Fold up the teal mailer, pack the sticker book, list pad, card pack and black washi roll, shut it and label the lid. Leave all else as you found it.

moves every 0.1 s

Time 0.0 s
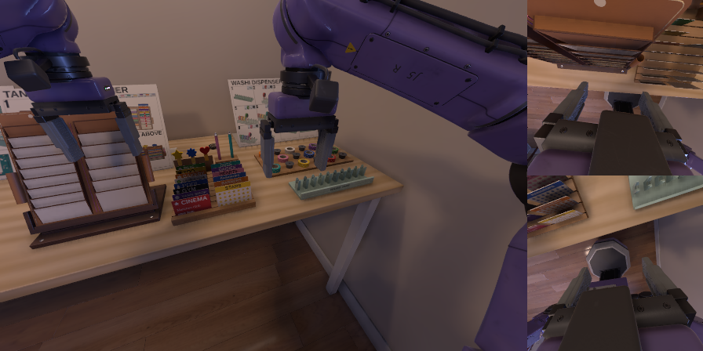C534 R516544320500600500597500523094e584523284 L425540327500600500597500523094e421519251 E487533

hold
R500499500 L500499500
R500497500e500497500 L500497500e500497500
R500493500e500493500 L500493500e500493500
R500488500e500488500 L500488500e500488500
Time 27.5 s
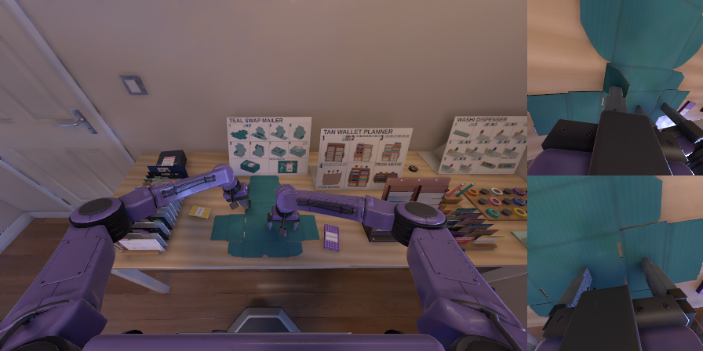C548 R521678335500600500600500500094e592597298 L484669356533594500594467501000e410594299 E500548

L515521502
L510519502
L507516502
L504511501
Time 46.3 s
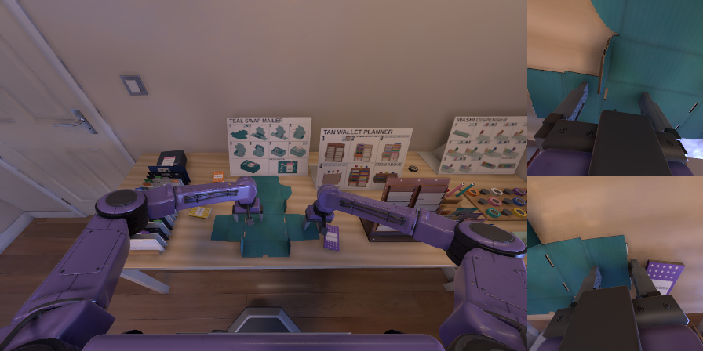C548 R553678336493600500600507501057e615594283 L485678345500600500600500501094e420592304 E500548

R491503502
R493501502
R495498502
R496494502
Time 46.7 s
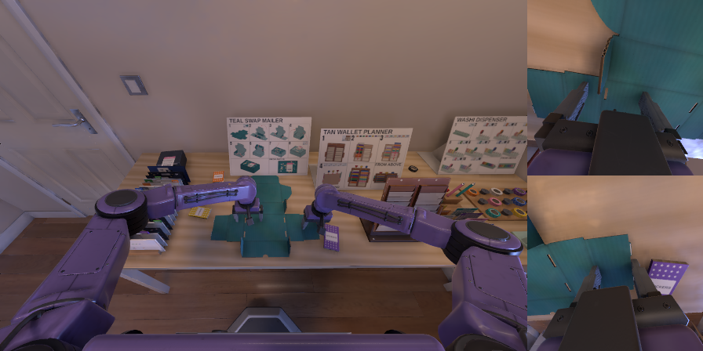C548 R552678336494600500600506501057e614594284 L485678345500600500600500501094e420592303 E500548

R495489502
R494485502e502497499
R492483502
R489482502500500502500
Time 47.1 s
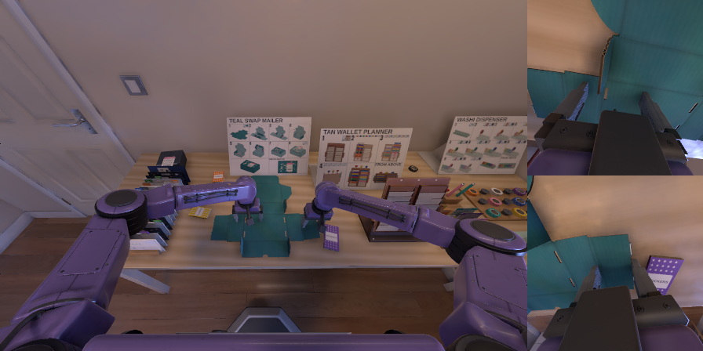C548 R552673336494600500600506501057e614593284 L485678345500600500600500501094e420592303 E500548

R487481502500500503500
R485481502500500505500
R483481501500500507500
R481484501500500509500
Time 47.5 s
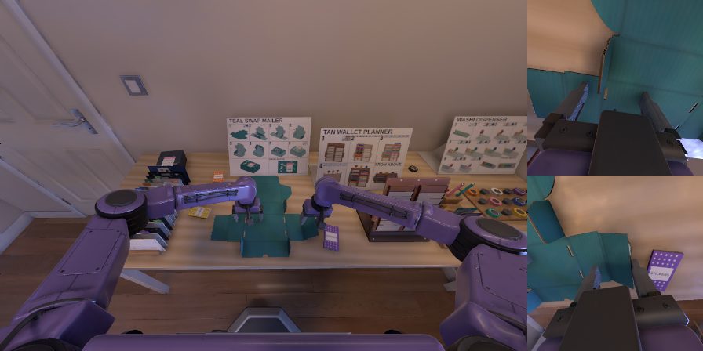C548 R548667336490600500600510500057e615591284 L485678345500600500600500501094e420592303 E500548

R480487501500500509500
R482495501500499504500
R485503501499499498500
R489512502499499491500e483506515
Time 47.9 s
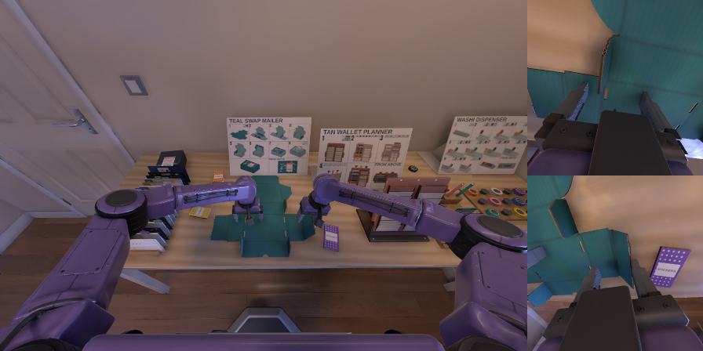C548 R545664336489599500599511500057e614589285 L485678345500600501600500501094e420592304 E500548

R493517502500500487500
R494517502500500489500
R494515502500500495460
R493513502500499500460
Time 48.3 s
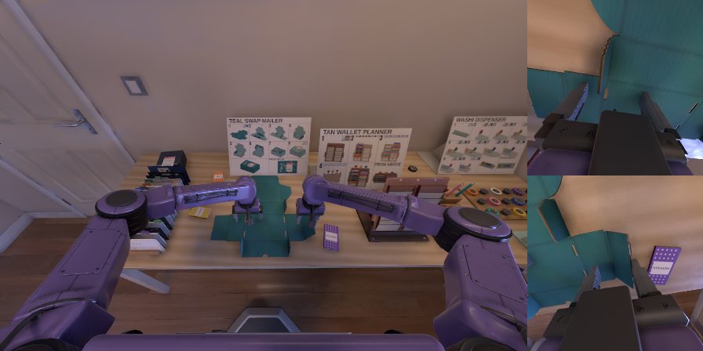C548 R545666337504600501600496500044e609590290 L485678346500600501600500501093e420592304 E500548

R492512502500499503460
R499503504499500500503 L499503504499500500500 B500500500
R500503505499500500500
hold
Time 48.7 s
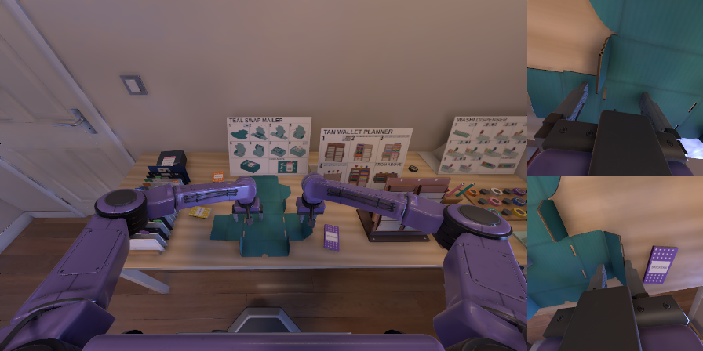C548 R546664336505600500600495500035e609588290 L485677345500600500600500501094e420591303 E500548

hold
hold
hold
R502500501500500503522 L500506500
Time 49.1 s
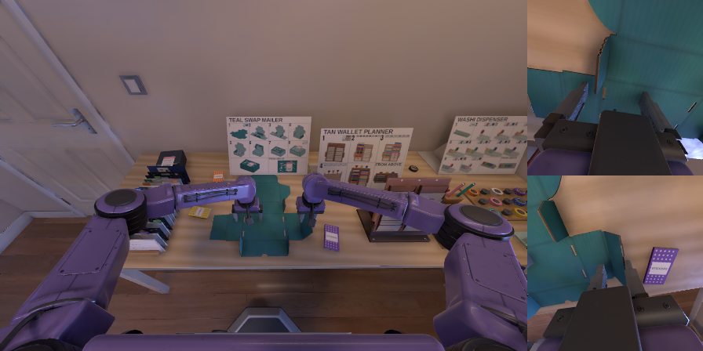C548 R545664337504600500600496500034e609588289 L485677345500600500600500501094e420591303 E500548

R505500501501499505500 L500509500
R511504500500499507500
R516509501500499508500
R518514502500499507500
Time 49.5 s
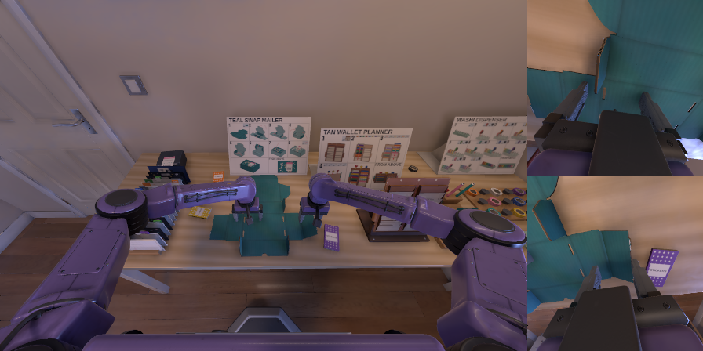C548 R548665337497600501600503501056e613589287 L485678346500600500600500501094e420591303 E500548

R517518503500500507500
R512519502500500505500e508511488
R507518501e504510492
R503513501
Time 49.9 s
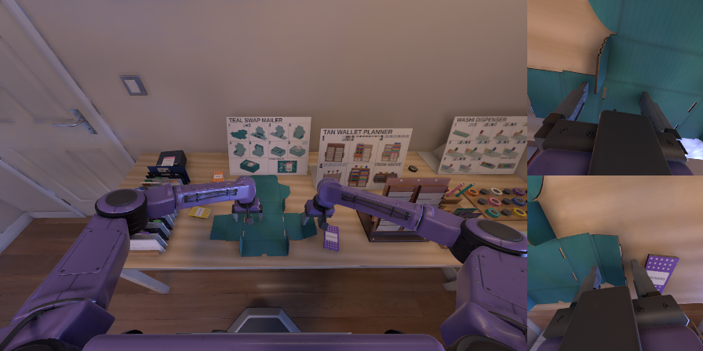C548 R552671337492600501600508501056e616591283 L485678346500600500600500501094e420592303 E500548

hold
hold
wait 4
R501502502
R501503503
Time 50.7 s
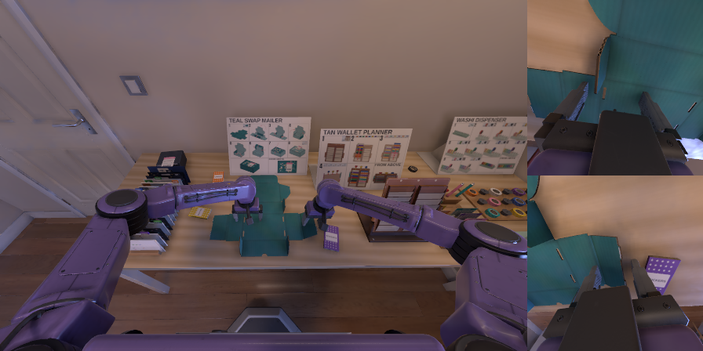C548 R552672337492600501600508501056e616592283 L485678346500600500600500501094e420592303 E500548

hold
hold
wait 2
R495501502
R490501502
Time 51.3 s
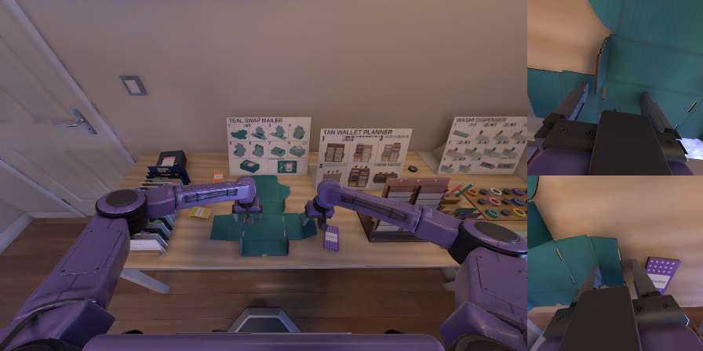C548 R552672337492600501600508501056e615592283 L485678346500600500600500501094e420592303 E500548

R487500502
R488499501
R489496501
R490493501
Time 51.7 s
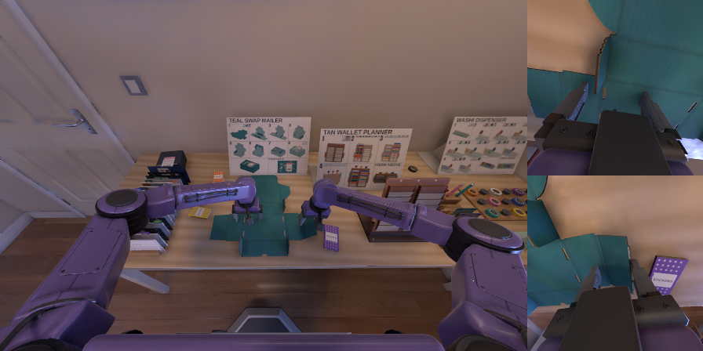C548 R548672337492600501600508501056e614592285 L485678346500600500600500501094e420592303 E500548

R490491502
R488490502
R486491502
R484492502
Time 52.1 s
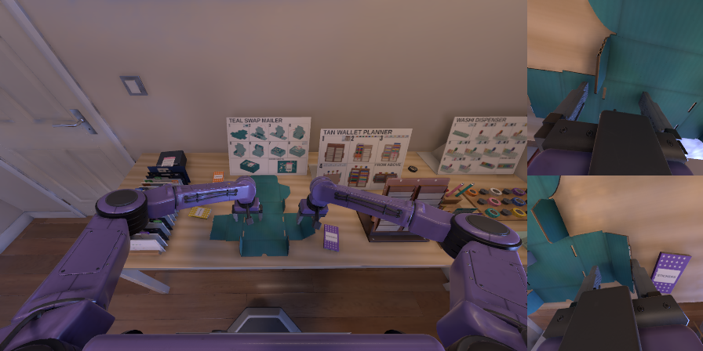C548 R545669337492600501600508501057e612591286 L485678346500600500600500501094e420592303 E500548

R484495502500500498500
R485498501500500496500e488500511
R489502501500500494500e488502510
R495504501500500494500
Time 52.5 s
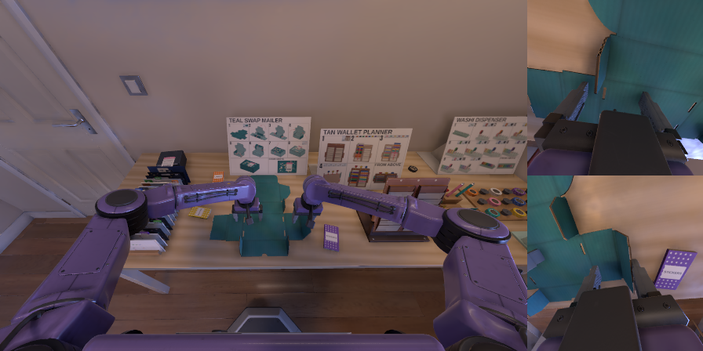C548 R541667337495600501600505501057e609591289 L485678346500600500600500501094e420591303 E500548

R501506502
R505507502
R505506502
hold
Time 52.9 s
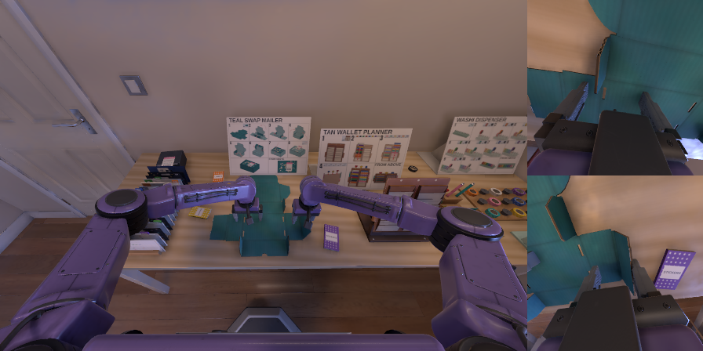C548 R541668337499600501600501501057e608591290 L485678346500600500600500501094e420591303 E500548

hold
R501502502499500500500
R500501502499500500460
R500501502499500500460
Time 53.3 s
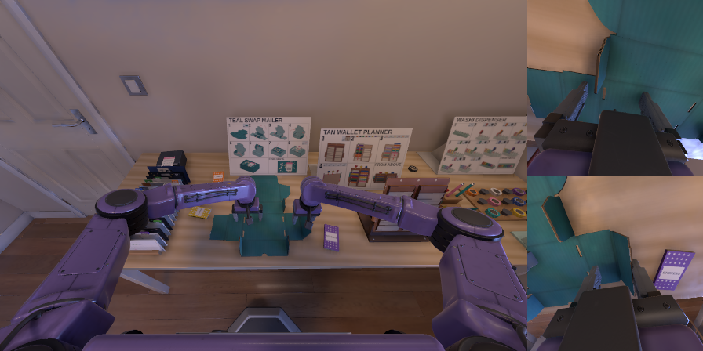C548 R542669337499600501600501501055e608591290 L485678346500600500600500501094e420591303 E500548

R500501502500500500460
R500501501500500500476
hold
hold
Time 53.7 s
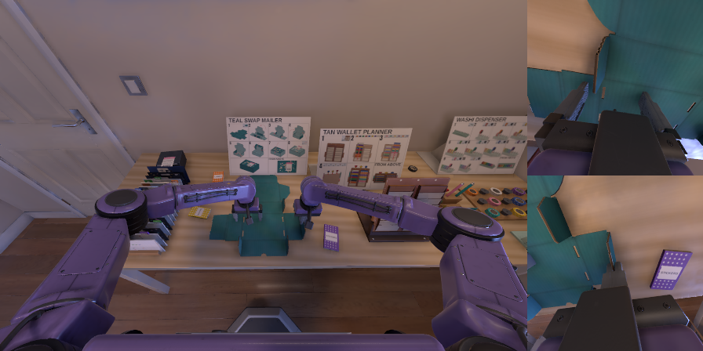C548 R542669337500600501600500501002e608591290 L485678346500600500600500501093e419591303 E500548

hold
R498496502
R499490502
R496481502
